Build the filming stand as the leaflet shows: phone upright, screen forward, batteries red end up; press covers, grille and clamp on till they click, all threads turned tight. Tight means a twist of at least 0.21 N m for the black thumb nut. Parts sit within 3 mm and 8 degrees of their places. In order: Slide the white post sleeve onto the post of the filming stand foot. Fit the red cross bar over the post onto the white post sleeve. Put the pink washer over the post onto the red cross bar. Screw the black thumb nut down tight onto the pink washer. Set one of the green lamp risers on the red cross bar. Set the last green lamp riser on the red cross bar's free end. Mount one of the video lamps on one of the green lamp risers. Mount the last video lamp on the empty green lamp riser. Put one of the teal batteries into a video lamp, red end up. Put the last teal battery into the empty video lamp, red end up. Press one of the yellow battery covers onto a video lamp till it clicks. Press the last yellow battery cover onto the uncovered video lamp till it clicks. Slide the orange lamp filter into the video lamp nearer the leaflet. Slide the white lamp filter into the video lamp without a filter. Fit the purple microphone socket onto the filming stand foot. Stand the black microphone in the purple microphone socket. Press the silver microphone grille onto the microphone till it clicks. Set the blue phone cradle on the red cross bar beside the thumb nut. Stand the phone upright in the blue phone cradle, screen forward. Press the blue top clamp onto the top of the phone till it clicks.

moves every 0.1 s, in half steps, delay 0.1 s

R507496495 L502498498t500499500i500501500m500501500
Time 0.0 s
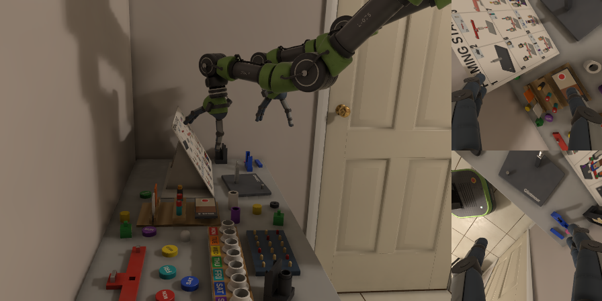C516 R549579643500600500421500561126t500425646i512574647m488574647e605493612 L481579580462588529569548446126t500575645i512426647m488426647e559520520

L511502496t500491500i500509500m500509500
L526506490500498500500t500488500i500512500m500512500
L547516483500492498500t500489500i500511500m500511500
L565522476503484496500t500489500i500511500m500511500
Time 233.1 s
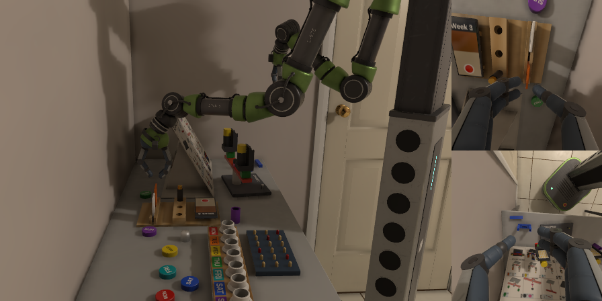C516 R554550675500600500524500403035t500473645i512525646m488526647e621543623 L444608562500600500400500491018t500518645i512483646m488483646e542539535

hold
R502500498
hold
hold
L502508498
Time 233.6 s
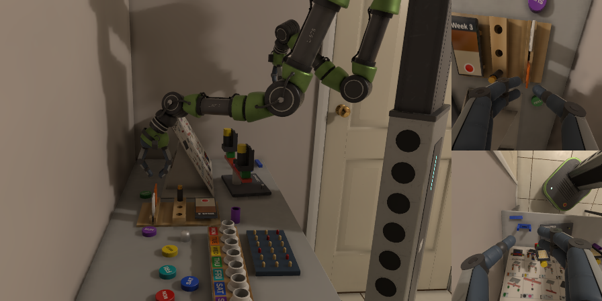C516 R554550675500600500524500403035t500473645i512525646m488526647e621543623 L444608562500600500400500491018t500518645i512483646m488483646e542539536

L503518496
L501528496502502500500
L499534496
L501536496
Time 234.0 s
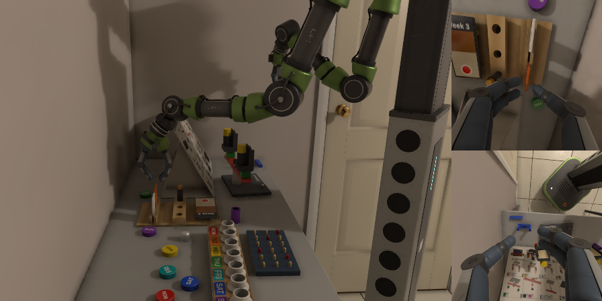C516 R554550675500600500524500403035t500473645i512525646m488526647e621543623 L443611562500600501400500492018t500518645i512483646m488483646e542539536

L501536496
L502530498
L502522500
L502512500
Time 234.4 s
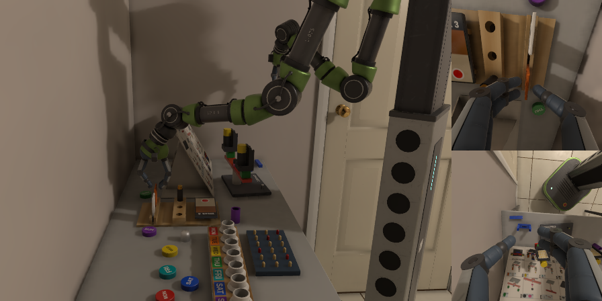C516 R554550674500600500524500403035t500473645i512525646m488526647e621543623 L443618561500600501400500492018t500518645i512483646m488483646e540539536

hold
L502500498
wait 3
Lt500497500i500503500m500504500
Lt500496500i500504500
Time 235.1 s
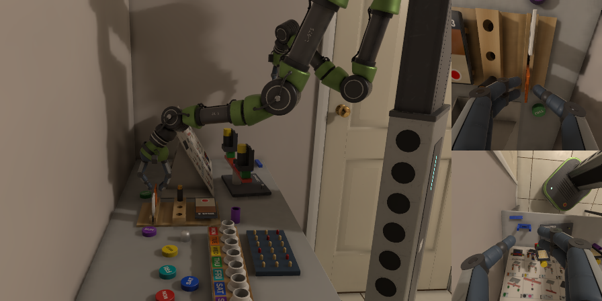C516 R554550674500600500524500403035t500473645i512525646m488526647e621543623 L443619561500600501400500492018t500518645i512483646m488483646e540539536

Lm500505500
Lt500496500i500504500m500505500
Lt500496500i500504500m500505500
Lt500496500i500504500m500505500
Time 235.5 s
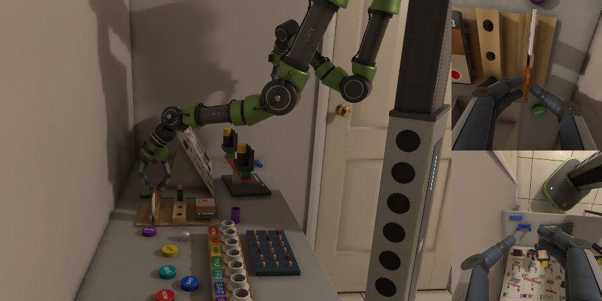C516 R554550675500600500524500403035t500473645i512525646m488526647e621543623 L443619561500600501400500492009t500514645i512487646m488488646e540539536

Lt500496500i500504500m500505500
Lt500496500i500504500m500505500
Lt500501500i500504500m500500499
Lt500499500i500501500m500502499
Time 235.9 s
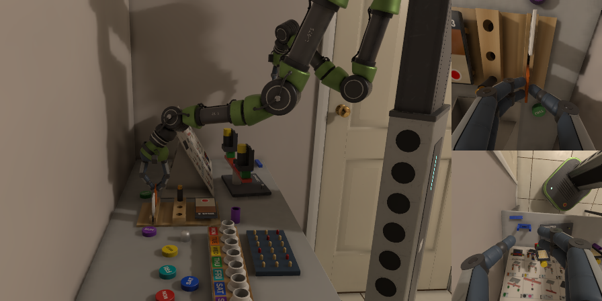C516 R554550675500600500524500403035t500473645i512525646m488526647e621543623 L443619561500600501400500492002t500510646i512491647m488492647e540539536

Lt500491496i500505498m500508497
Lt500483492i500510495m500513495
L502496500t500479488i500515492m500517492
L502482500t500480489
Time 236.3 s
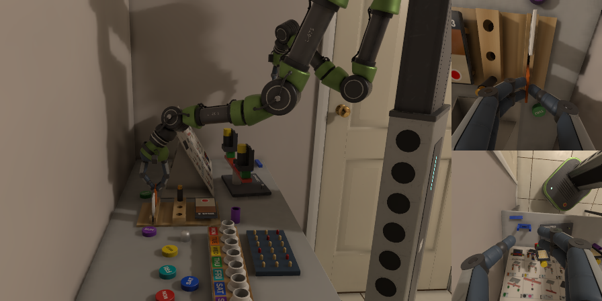C516 R554550675500600500524500403035t500473645i512525646m488526647e621543623 L443619561500600501400500492000t500509645i512492646m488493647e540539536

L502464498m500517492
L508442499t500481490
L518424503
L545414511
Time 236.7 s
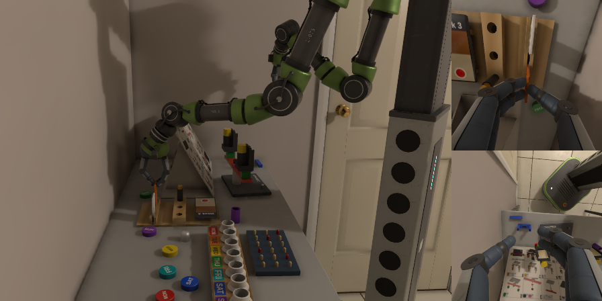C516 R554550675500600500524500403035t500473645i512525646m488526647e621543623 L444614561500600501400500492000t500508644i512492646m488493647e541539535

L574412520500498500500
L602412533500496498500
L617416541
L624420550499496496500
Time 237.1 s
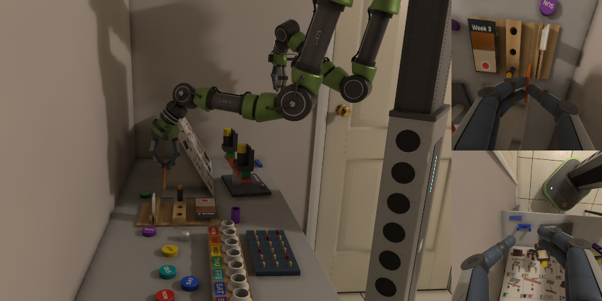C516 R554550674500600500524500403035t500473645i512525646m488526647e621543623 L454599564500600501400500491000t500508644i512492646m488493647e552542533

L624426559499496496500
L621430568501494496500
L617434578501494496500
L609436589501494494500
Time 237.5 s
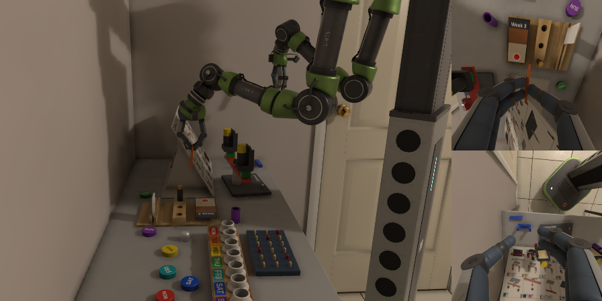C516 R554550675500600500524500403035t500473645i512525646m488526647e621543623 L475585574501600501401501489000t500508644i512492646m488493647e564544530

L604438598
L594440608501496494500
L586444617501494496500
L575450626501494496500
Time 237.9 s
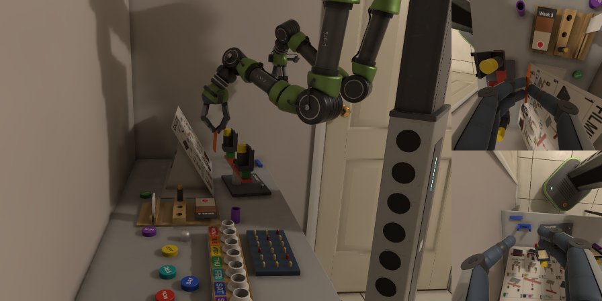C516 R554550675500600500524500403035t500473645i512525646m488526647e621543623 L494574590503600501401503486000t500508644i512492646m488493647e565544532

L565454634501494496500
L554458640501496494500
L543464645501496494500
L530474641501496496500
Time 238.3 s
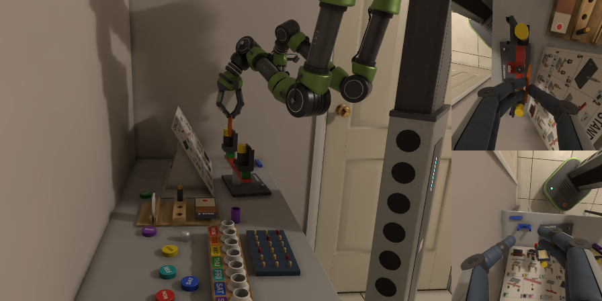C516 R554550675500600500524500403035t500473645i512525646m488526647e621543623 L505566613505600501402505482000t500508644i512492646m488493647e559541546

L521484635501496496500
L511498617500496498500
L507510596502496498500
L503522567
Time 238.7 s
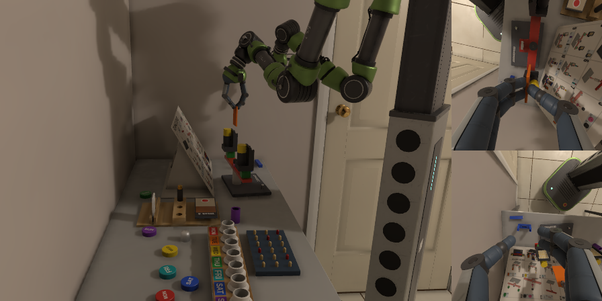C516 R554550675500600500524500403035t500473645i512525646m488526647e621543623 L510563638507600501402507480000t500508644i512492646m488493647e554534565

L501526541
L501520518
hold
hold
